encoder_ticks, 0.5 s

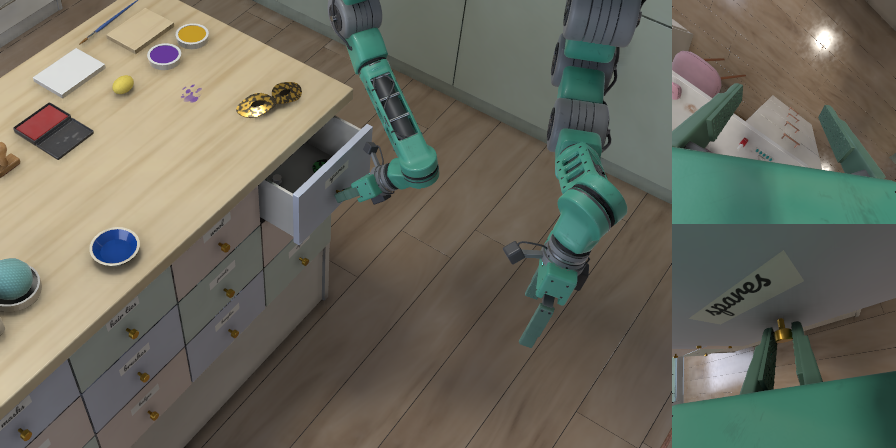R joints -63 -41 31 75 102 126 -60, 168 -199 44, 25 -70 -67, -94 0 -34, 21. L joints 25 -16 86 50 134 144 -145, 476 404 433, 22 -10 -97, -91 -37 -17, 104. Torso joints 363. Base. Camera 1396 652 1694, -53 -37 -76, -59 80 2
1335,1586,2402,2906,3213,3481,1371,21,2329,1868,3028,2622,3575,3688,393,104,363,0,0,2048

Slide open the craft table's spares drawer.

1244,1752,2408,2768,3195,3588,1359,0,2331,1867,3030,2621,3574,3689,390,104,363,0,0,2048
